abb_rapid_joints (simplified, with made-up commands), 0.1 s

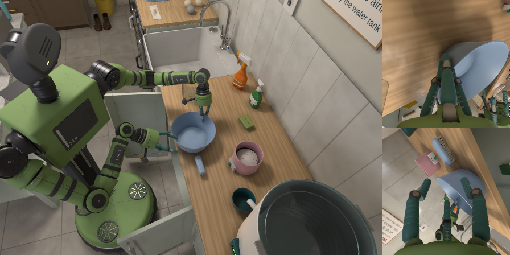R joints 40 -8 -90 106 -14 -87 -26, 371 221 1019, 74 43 -52, -43 -30 -85, 67. L joints -4 47 28 94 -112 96 -127, 402 466 963, 29 -32 -90, 84 -37 40, 7. Torso joints 840. Camera 684 -251 1969, -25 52 -82, 87 49 4
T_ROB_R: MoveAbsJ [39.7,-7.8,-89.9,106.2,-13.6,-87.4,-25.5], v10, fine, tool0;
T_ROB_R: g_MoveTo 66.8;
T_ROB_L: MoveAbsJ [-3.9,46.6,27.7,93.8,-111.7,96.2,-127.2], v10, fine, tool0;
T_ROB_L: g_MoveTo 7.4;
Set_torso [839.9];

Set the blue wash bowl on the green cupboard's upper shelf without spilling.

T_ROB_R: MoveAbsJ [39.7,-7.8,-90.0,106.2,-13.7,-87.4,-25.5], v10, fine, tool0;
T_ROB_L: MoveAbsJ [-4.3,45.3,27.9,96.1,-112.3,96.5,-125.1], v100, fine, tool0;
T_ROB_L: g_MoveTo 0.0;
